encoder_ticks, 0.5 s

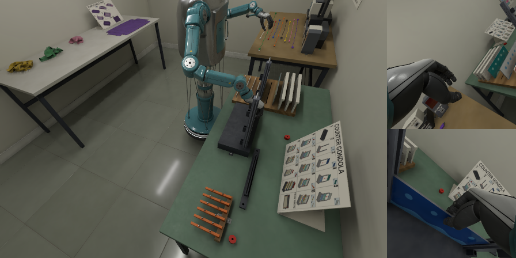R joints 15 56 -21 87 44 -44 21, 490 -463 872, 3 1 -100, 99 -11 3, 3, tips 14 34 125, 23 50 126, 6 53 124. L joints -25 46 38 118 95 -51 -41, 393 397 1053, 43 -25 -87, -75 43 -50, 30, tips 15 -25 125, 23 -70 125, 6 -70 125. Torso joints 390. Base. Camera 499 -1286 1600, -31 60 -74, 92 40 -5
2215,2684,1811,3032,2548,1547,2290,3,14,34,125,23,50,126,6,53,124,1761,2566,2479,3395,3128,1470,1579,30,15,-25,125,23,-70,125,6,-70,125,390,0,0,2048

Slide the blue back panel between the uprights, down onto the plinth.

2214,2683,1811,3031,2547,1548,2290,20,14,28,125,23,65,126,6,63,125,1761,2566,2479,3395,3128,1470,1579,31,15,-24,125,23,-70,125,6,-70,125,390,0,0,2048
